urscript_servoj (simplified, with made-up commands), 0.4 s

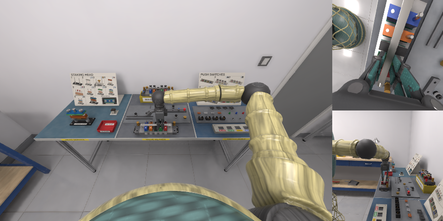R joints 92 38 80 112 -93 -81 -6, 664 -65 67, 0 -1 -100, 99 -16 1, 23. Torso joints 679. Head -10 42. Camera 133 -15 676, 73 -13 -67, -17 -99 0
servoj([1.6022, 0.6563, 1.3902, 1.9619, -1.6161, -1.4194, -0.0985])
rq_move(203)
set_torso([0.679])
set_head([-0.1694, 0.7331])

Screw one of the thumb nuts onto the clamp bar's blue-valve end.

servoj([1.6602, 0.6638, 1.4239, 1.9725, -1.5531, -1.4597, -0.1115])
set_torso([0.675])
